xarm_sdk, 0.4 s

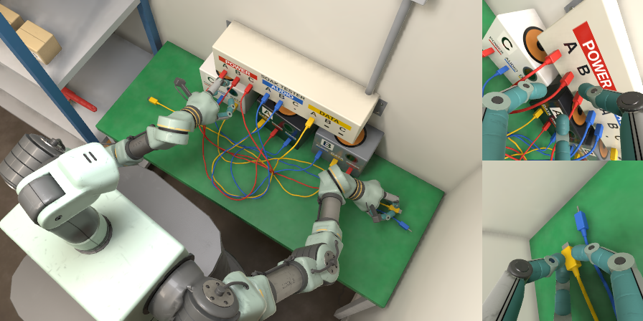R 620 -384 39, 42 -70 -57, -29 50 -82, 8, tips 0 -5 145, 20 9 145, -8 5 146. L 519 168 240, 86 10 -50, 50 5 86, 45, tips 0 30 146, 26 -15 146, -26 -15 146. Base. Camera 60 -323 1372, 27 26 -93, 63 -77 -3
right.set_servo_cartesian([620.2, -383.8, 39.3, -124.9, 0.3, -149.4])
right.set_gripper_position(50)
right.move_thumb(0.0, -5.0, 145.4)
right.move_index(20.5, 8.9, 145.5)
right.move_middle(-7.9, 4.9, 146.4)
left.set_servo_cartesian([518.8, 168.4, 240.3, 120.3, -0.3, 96.2])
left.set_gripper_position(267)
left.move_thumb(0.0, 30.1, 146.4)
left.move_index(26.3, -15.3, 146.3)
left.move_middle(-26.2, -15.3, 146.3)
base.move(0.0, 0.0, 0.0)

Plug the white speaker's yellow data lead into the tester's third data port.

right.set_servo_cartesian([620.3, -383.2, 43.5, -124.8, 0.3, -149.3])
right.set_gripper_position(0)
right.move_thumb(0.0, -0.9, 143.3)
right.move_index(14.4, 8.5, 143.7)
right.move_middle(-0.7, 0.0, 142.3)
left.set_servo_cartesian([518.9, 168.9, 240.1, 120.2, -0.3, 96.2])
left.set_gripper_position(266)
left.move_thumb(0.0, 30.2, 146.4)
left.move_index(26.1, -14.8, 146.3)
left.move_middle(-26.4, -15.5, 147.0)
base.move(-0.2, 0.2, 0.0)
